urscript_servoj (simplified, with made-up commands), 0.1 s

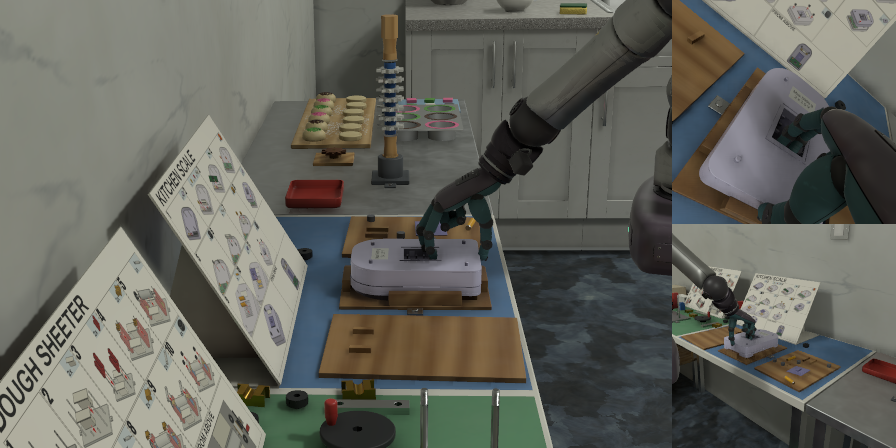R joints -84 47 -73 136 -62 -37 89, 410 140 61, 1 0 -100, 97 26 1, 61, tips 14 7 124, 24 83 125, 6 83 125, -10 43 56, -22 42 50. Torso joints 638. Base. Camera 60 1636 641, 33 -89 -33, -94 -34 -2
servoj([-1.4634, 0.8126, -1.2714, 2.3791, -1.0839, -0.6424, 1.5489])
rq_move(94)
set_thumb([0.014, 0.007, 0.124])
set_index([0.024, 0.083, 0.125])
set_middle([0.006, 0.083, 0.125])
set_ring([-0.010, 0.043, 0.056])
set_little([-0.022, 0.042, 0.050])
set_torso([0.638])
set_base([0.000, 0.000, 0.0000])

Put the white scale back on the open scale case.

servoj([-1.4646, 0.8155, -1.2698, 2.3803, -1.0763, -0.6439, 1.5451])
rq_move(111)
set_thumb([0.015, 0.007, 0.124])
set_index([0.024, 0.082, 0.125])
set_middle([0.006, 0.082, 0.125])
